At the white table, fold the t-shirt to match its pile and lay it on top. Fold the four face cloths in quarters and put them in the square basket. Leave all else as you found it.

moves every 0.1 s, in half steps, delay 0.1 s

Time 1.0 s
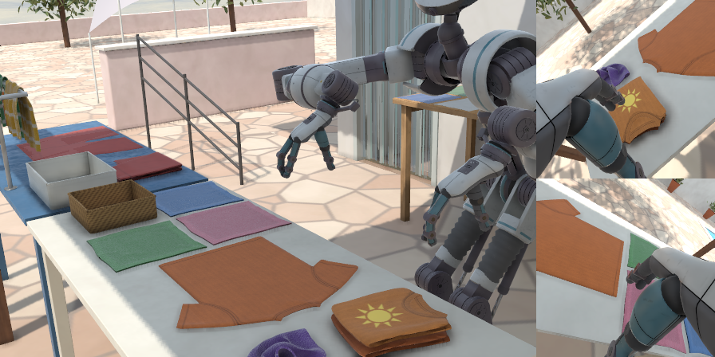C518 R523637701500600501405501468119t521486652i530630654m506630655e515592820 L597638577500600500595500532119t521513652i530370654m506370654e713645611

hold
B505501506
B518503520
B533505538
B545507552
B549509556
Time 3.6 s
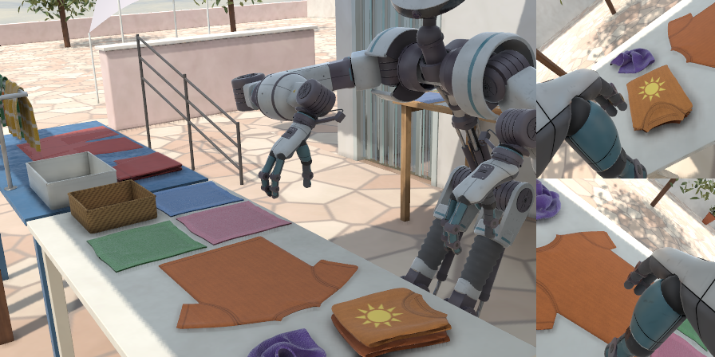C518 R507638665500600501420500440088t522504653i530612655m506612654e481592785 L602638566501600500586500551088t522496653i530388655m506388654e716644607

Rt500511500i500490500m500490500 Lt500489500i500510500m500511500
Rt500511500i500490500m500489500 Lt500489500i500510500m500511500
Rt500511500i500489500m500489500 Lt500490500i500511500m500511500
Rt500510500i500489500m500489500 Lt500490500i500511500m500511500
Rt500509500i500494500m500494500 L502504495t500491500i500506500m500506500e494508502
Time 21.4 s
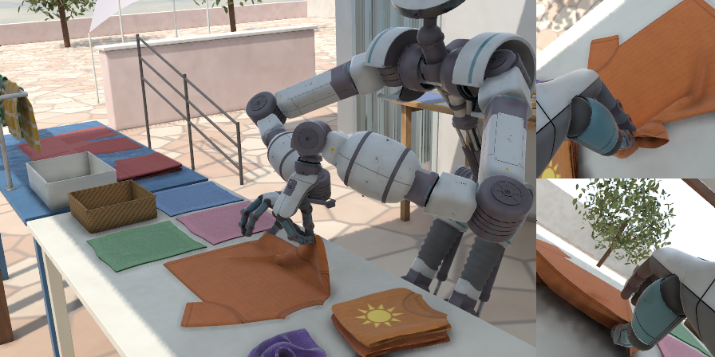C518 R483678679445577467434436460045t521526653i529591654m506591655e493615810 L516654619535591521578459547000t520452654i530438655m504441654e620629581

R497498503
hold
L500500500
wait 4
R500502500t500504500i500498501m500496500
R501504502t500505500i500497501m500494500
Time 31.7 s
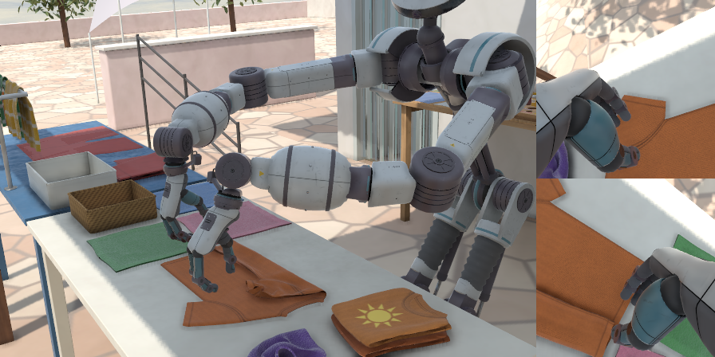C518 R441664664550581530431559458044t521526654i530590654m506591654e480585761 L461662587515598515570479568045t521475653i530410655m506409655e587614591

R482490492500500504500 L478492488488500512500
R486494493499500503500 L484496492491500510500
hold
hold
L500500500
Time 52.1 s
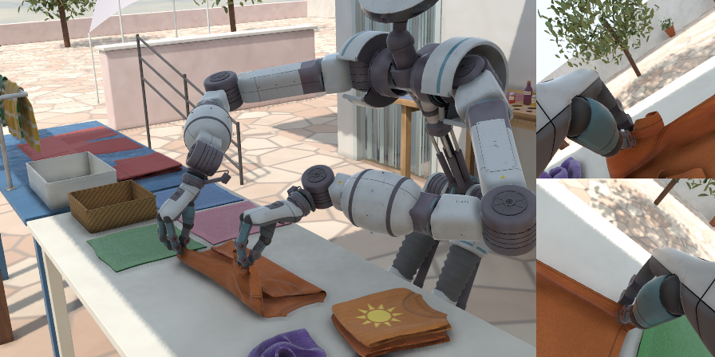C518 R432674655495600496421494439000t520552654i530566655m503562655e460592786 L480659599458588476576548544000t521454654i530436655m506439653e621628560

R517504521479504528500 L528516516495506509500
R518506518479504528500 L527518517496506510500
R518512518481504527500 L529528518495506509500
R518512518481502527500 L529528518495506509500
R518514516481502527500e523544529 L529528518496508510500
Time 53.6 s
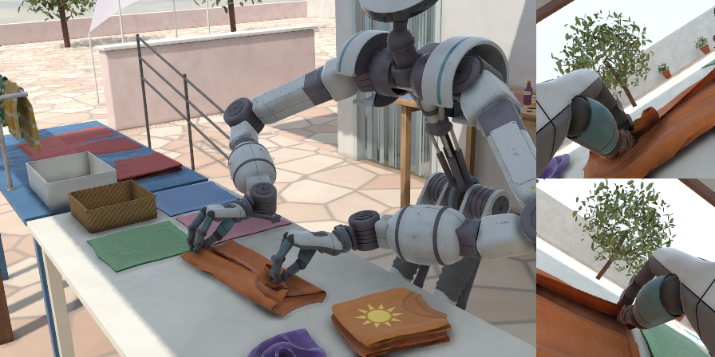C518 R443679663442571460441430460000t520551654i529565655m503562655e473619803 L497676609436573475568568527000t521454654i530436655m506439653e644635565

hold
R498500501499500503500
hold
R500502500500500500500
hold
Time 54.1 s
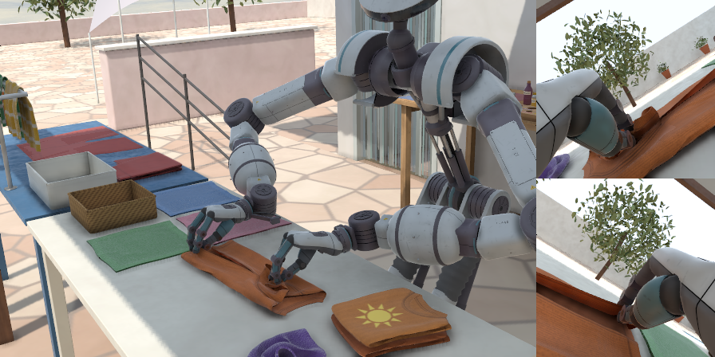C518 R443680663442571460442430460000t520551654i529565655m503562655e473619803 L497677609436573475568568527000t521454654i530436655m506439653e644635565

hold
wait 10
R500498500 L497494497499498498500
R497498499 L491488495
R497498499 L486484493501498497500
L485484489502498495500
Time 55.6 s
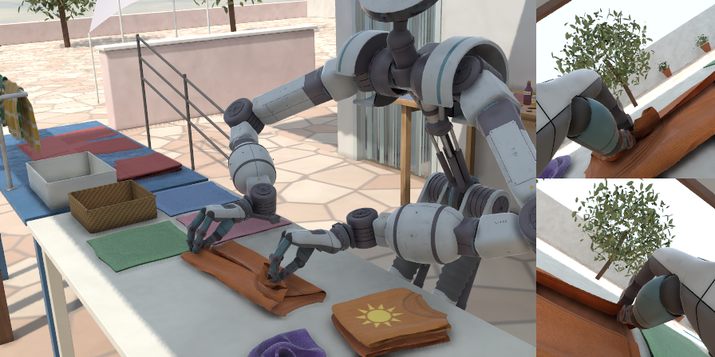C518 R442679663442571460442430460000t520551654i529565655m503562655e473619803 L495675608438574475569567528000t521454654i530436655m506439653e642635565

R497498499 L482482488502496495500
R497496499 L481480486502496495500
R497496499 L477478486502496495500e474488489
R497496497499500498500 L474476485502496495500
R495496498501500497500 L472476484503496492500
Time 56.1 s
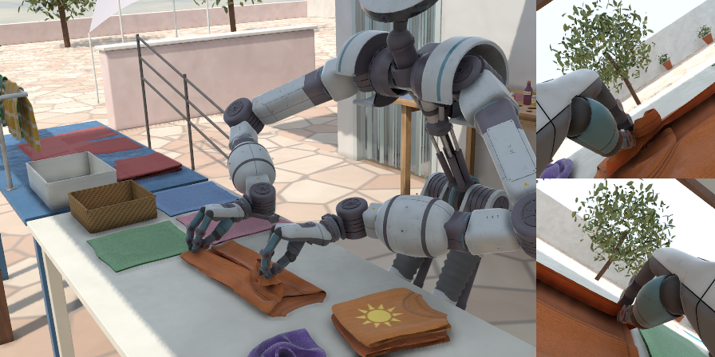C518 R442678663442571460441430460000t520551654i529565655m503562655e473619803 L489669604443578474571562532000t521454654i530436655m506439653e636632563

R495492498503500497500 L471476482503496492500
R495494498503500497500e494488496 L478484488502498495500
Re494490496 L486494493
R500502500 L498512496497500503500
R503508501499500503500 L507528501495502509500
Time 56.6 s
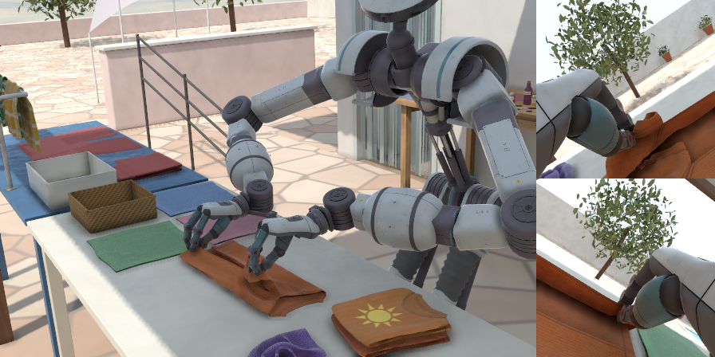C518 R441678662444573461440432459000t520551654i529565655m503562655e472617802 L485668602445579474572561533000t521454654i530436655m506439653e632632562

R503506501497500503500 L511534506496506510500e521514509
R503506503 L511528506496506510500
R503504503499500503500 L514524507497504508500
R503504501499500503500 L515524509498504505500
R503502501 L515520509498506505500
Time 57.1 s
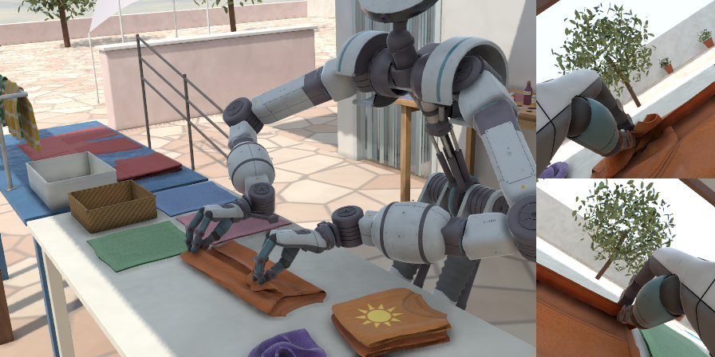C518 R442679663442571460441430460000t520551654i529565655m503562655e473619802 L488675604438574474568567528000t521454654i530436655m506439653e637635564

R503502501 L512514508
L507508506
L502502504500502500500
L500500500
hold
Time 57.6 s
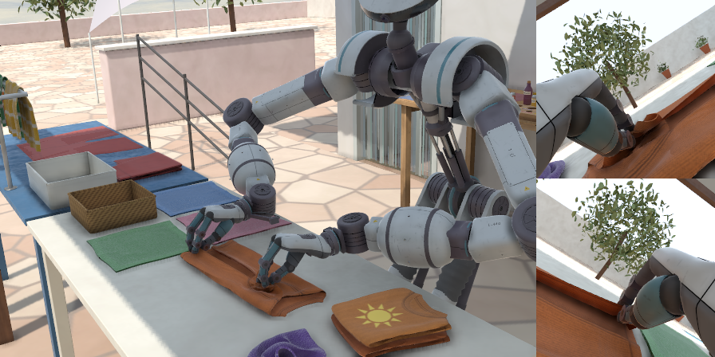C518 R442679663442571460441430460000t520551654i529565655m503562655e473619802 L489676605437573475568568526000t521454654i530436655m506439653e640636565

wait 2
R500498500t505535484i499479490m504490494 Lt504465484i498524489m500506496
R500496500t503514493i500494496m503501497 L500498500t502483493i499507496m500496499
R501494502t501490498i499512499m501514499 L500496500t501504498i500490499m500485501
R501492502t499481500i499518501m501518500 L500496500t501512500i500491498m500481502
R500494500t501479500i499517501m501519501 Lt501516501i499484499m500483502
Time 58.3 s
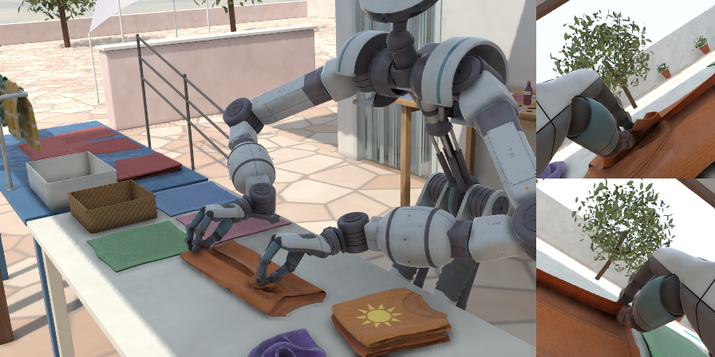C518 R442678663442571460441430460011t522544653i530576654m505574654e473618803 L489675605437573475568568526009t521456652i530429654m506426654e640636565

R500494500t500488501i499509501m501510501 L500498500t500510501m500492501
R506494504i499502500m500503500 L505498502504498494500t500503500i500494501m500498500
R510492509t500501500i500499500 L513498505505498487500m500501500
R515490511501500497500t500501500 L516500508508500482500
R518488512504500494500 L522502510509502479500i500501500e493470483
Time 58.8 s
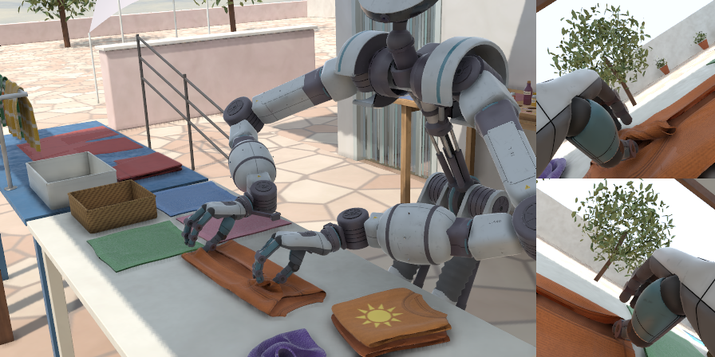C518 R444677664442571460441430460031t522532653i530584655m506584654e473618804 L491675606442578477572563529027t522466653i530418655m506418655e639633563

R521484515506500493500e497478514 L526502511509500475500e492466482
R524480516507498491500 L527502513510500472500e489470485
R525476518510494487500 L530504516512500471500e489472485
R526474520512490482500 L533504517512500471500e490472487
R522468517514488481500 L531500513509500475500
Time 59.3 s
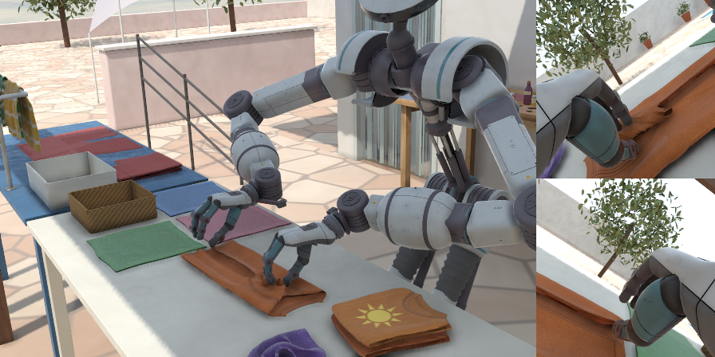C518 R451671669452580464436440452031t522532653i530583655m506584654e473610810 L501677610464592486586538534026t522466653i530419655m506419655e637625559

R521468513516486480500 L526498511507500480500
R521472509518480480500 L522500510506500484500
R518468506518476480500 L519496509505500487500
R512468504518474482500 L519496509504500488500
R511470500517472484500 L518496508504500490500
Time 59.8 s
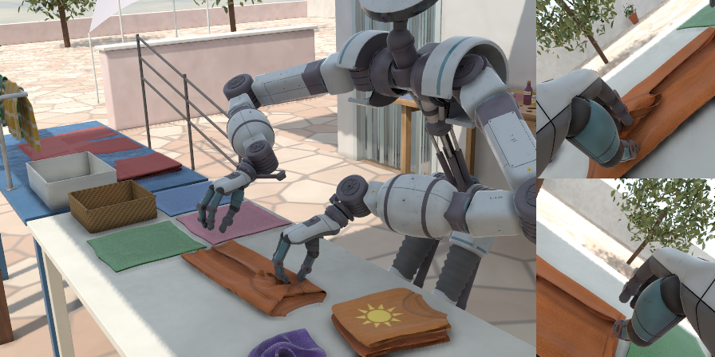C518 R457664672471591471437459434031t522532653i530583655m506584654e473595817 L507677613477597491590524535026t522465653i530419655m506419655e637622557

R508472494515474485500 L517492504504500490500
R507474491514474488500 L517486499504498490500
R507476486513474490500e486450488 L518478497504498490500
R511480485512474493500e485454485 L520474496502498490500
R510480483508476494500e486458482 L517470495503496492500
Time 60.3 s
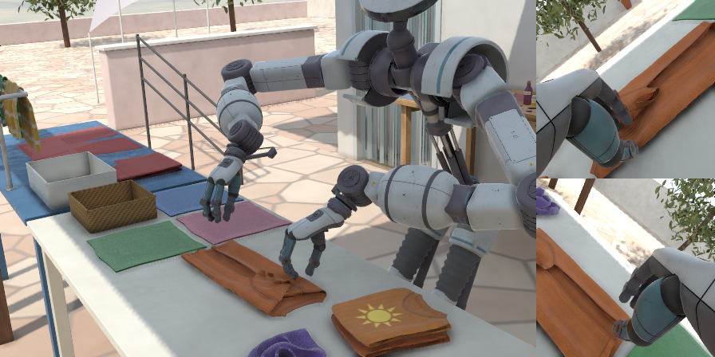C518 R460657669488597479454476414031t522532653i530583655m506584654e470582815 L513673614487599495592514537026t522465653i530419655m506419655e637617556

R510484483508478494500e486466478 L516472496504496494500
R506484484507480497500e488468481 L513472495502498495500
R505490487506484498500 L510478494502498495500
R503494492504490498500 L507486497
L502494499499500498500
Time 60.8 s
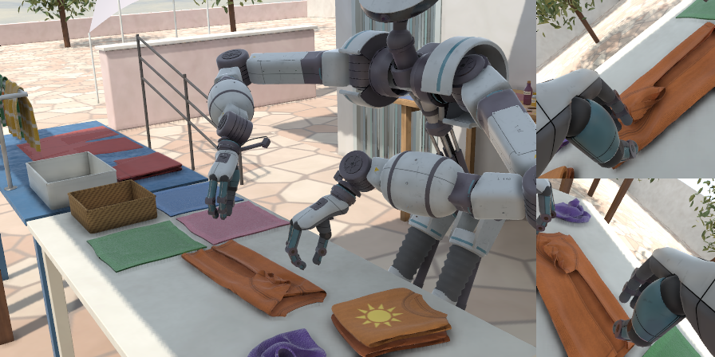C518 R463654666494598483469482407031t522532653i530583655m506584654e467575811 L517666613492600497591509540026t522465653i530419655m506419655e639613554

hold
hold
hold
hold
R498500501 L498500501 B499501500
R496500502 L494500502 B498502500
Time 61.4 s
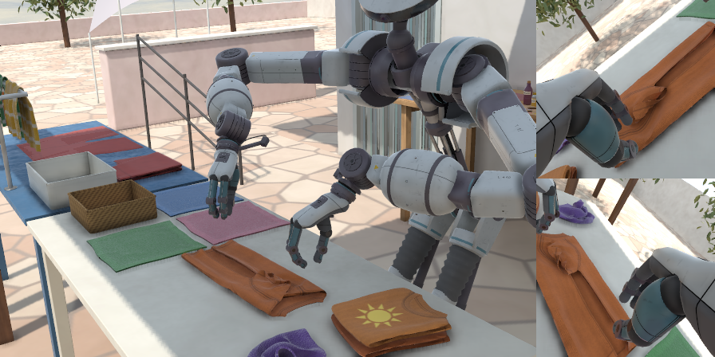C518 R463654666495599484469483407031t522532653i530583655m506584654e467575810 L517666613492600496592509539026t522465653i530419655m506419655e638613554

R494500502 L494500502 B498503500
R493500503 L494500500 B497503500
R490500502 L490500502 B496504500
R488498503 L488500503 B496505500
R486498504 L486500504 B496505500
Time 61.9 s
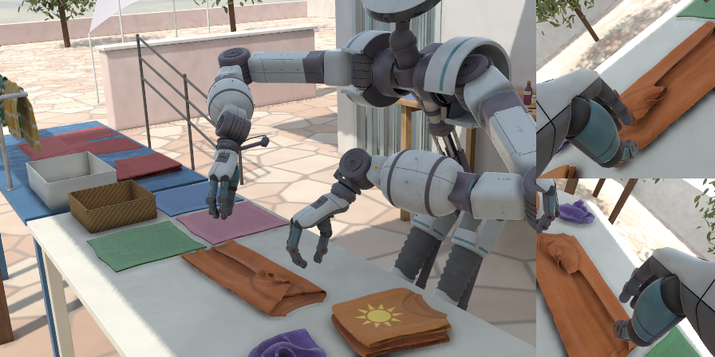C518 R463654666494599484469483407031t522532653i530583655m506584654e470575810 L517666613492600496592509539026t522465653i530419655m506419655e638615554

R486500504 L484500504e482500499 B495506500
R483500505 L483500505 B494506500
R481500506 L483500505 B494507500
R481500506 L483500507 B493508500
R480500504 L479500507 B493509499
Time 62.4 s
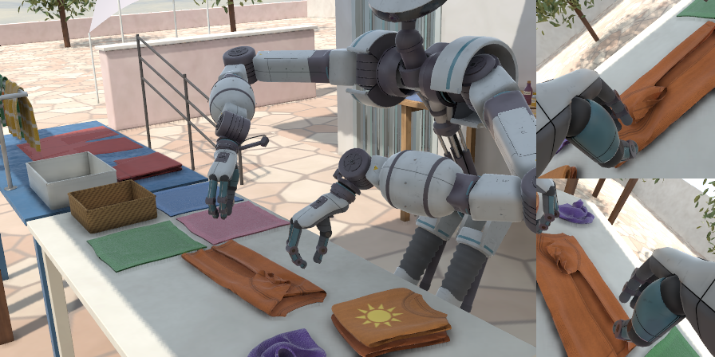C518 R462654666495599484469483407031t522532653i530583655m506584654e475574810 L517666613492600496592509539026t522465653i530419655m506419655e637616553

R480498504 L478500505 B492509499
R477500507 L476500506 B492509500
R475500508 L475500508 B491510500
R473500509 L475500508 B491510500
R473500507 L473500507 B491511500
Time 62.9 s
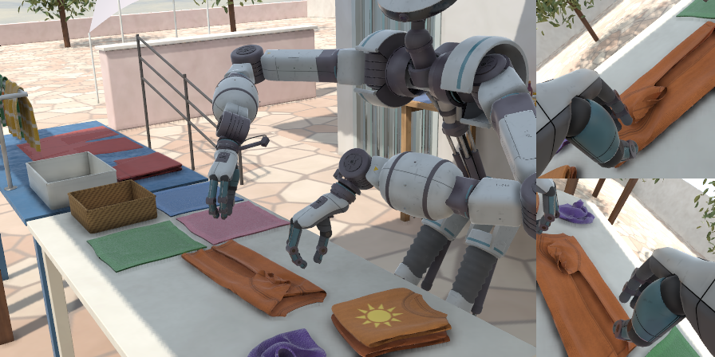C518 R463654666495599484468483407031t522532653i530583655m506584654e483573809 L517666613492600496592508539026t522465653i530419655m506419655e636619552

R473500507 L473498507 B490511500
R471500508 L471500508 B490511500
R472498510 L472500510 B490512500
R469498509e500488500 L470500510e467504505 B489512499
R469500509 L471500508e467502505 B489512499
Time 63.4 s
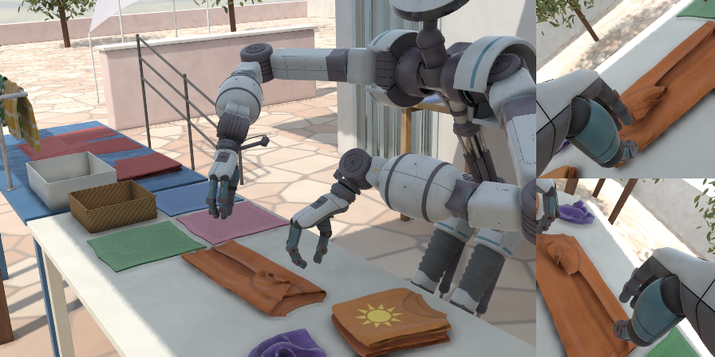C518 R463654666495599484468483407031t522532653i530583655m506584654e491571807 L517666612492600496592509539026t522465653i530419655m506419655e636621551

R469500509 L471500508e468504507 B489513500
R467500509 L470500510 B489513500
R469500509 L467502509 B489513500
R467500509 L468500511 B489513500
R467500509 L467500509 B488513500
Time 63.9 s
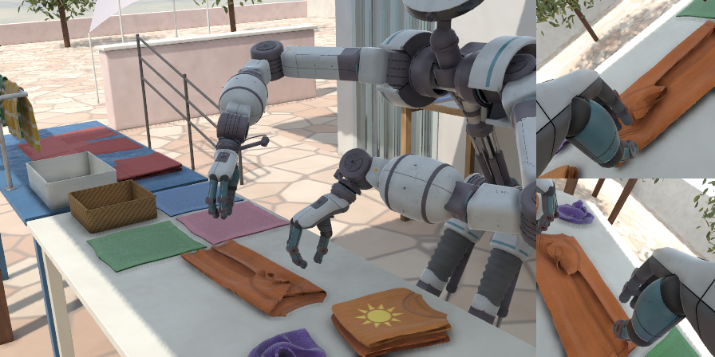C518 R463654666495599484468483407031t522532653i530583655m506584654e500570804 L517666612492600496592508539026t522465653i530419655m506419655e635623551

R467500509 L467498509 B488513499
R469498509 L469498509 B489513499
R469500509 L470500510 B489513500
R467500509e498494496 L467502509 B489513500
R467500509 L467500509 B489512500
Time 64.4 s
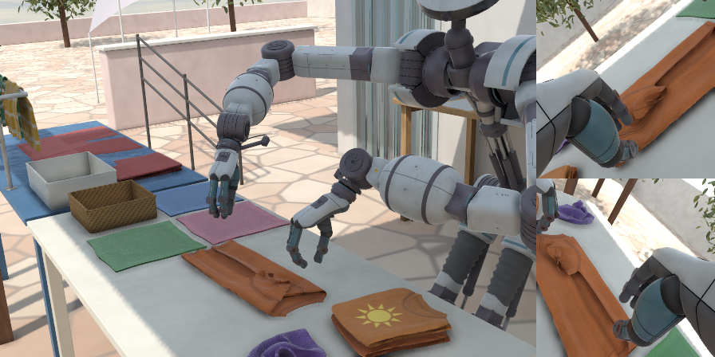C518 R463654666495599484468483407031t522532653i530583655m506584654e509569801 L517666612492600497592508539026t522465653i530419655m506419655e636625551

R469498509 L471500508 B489512500
R472502510 L472500510e472500510 B489512500
R470500510 L471500508e472498510 B490512499
R471500508 L472500510e472500512 B490512499
R471502508 L472500510e475502513 B490511500
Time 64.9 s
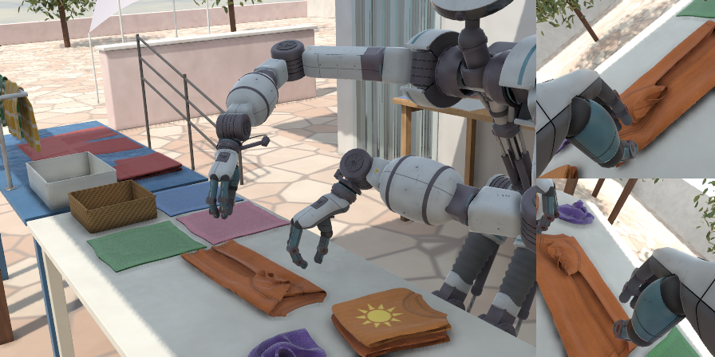C518 R463654666495599484468483407031t522532653i530583655m506584654e517570798 L517666612492600497592508539026t522465653i530419655m506419655e636625552

R473502507 L473500507e477502512 B491511500
R473498509 L475500508e479500511 B491510500
R475500508 L476502506 B491510500
R477500507 L477500507 B492510500
R479500507 L477500507 B492509500
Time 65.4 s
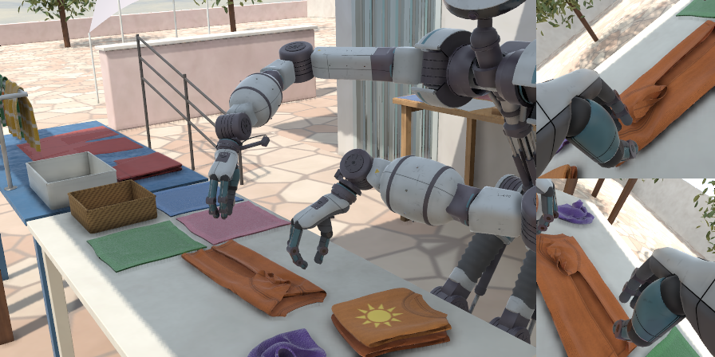C518 R463654665495599484468483407031t522532653i530583655m506584654e523572795 L518666612492600497592508539026t522465653i530419655m506419655e637625552

R476500506 L479500507 B492508500
R479502507 L481500506 B493508500
R482500508 L481498506 B494507499
R484498504 L483500505 B494507499
R484500502 L484500504 B495506500
